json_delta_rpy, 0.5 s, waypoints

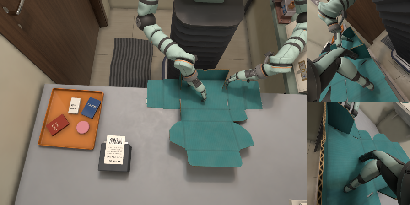R 411 -34 864, 1 0 -100, 68 73 1, 81, tips 13 -11 103, 18 89 104, 3 90 105. L 363 155 901, 0 0 -100, -10 99 0, 81, tips 13 11 103, 18 -88 105, 3 -90 105. Base. Camera 797 -204 1779, -33 -3 -94, -6 100 -1

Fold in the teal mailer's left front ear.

{"right": {"position": {"x": -2.7, "y": -3.5, "z": -12.1}, "rotation": {"roll": -2.0, "pitch": 2.6, "yaw": 0.2}, "grip": 0.90, "thumb": {"thumb_x": -0.2, "thumb_y": 0.4, "thumb_z": 0.1}, "index": {"index_x": -0.1, "index_y": -0.2, "index_z": 0.1}, "middle": {"middle_x": 1.2, "middle_y": -19.0, "middle_z": 2.1}}, "left": {"position": {"x": -11.2, "y": -43.4, "z": -18.1}, "rotation": {"roll": 0.1, "pitch": 0.0, "yaw": -15.2}, "thumb": {"thumb_x": 0.0, "thumb_y": 0.0, "thumb_z": 0.3}, "index": {"index_x": -0.2, "index_y": -2.3, "index_z": -1.1}, "middle": {"middle_x": -0.2, "middle_y": -0.2, "middle_z": 0.0}}}
